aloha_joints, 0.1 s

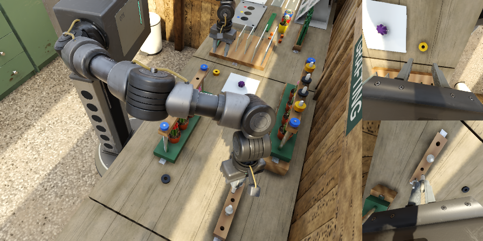R joints 108 33 -126 58 -75 26 -11, 634 -436 140, 0 0 -100, -82 -58 0, 11. L joints 112 31 -116 120 -68 9 -108, 459 218 121, 0 0 -100, -97 25 1, 48. Torso joints 710. Camera 570 -797 847, -18 60 -78, 96 29 0
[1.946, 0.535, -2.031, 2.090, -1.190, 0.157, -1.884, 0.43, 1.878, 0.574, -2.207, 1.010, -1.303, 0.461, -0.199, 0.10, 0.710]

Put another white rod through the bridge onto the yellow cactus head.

[1.947, 0.536, -2.030, 2.091, -1.190, 0.158, -1.883, 0.43, 1.972, 0.612, -2.173, 1.243, -1.331, 0.425, -0.033, 0.00, 0.710]
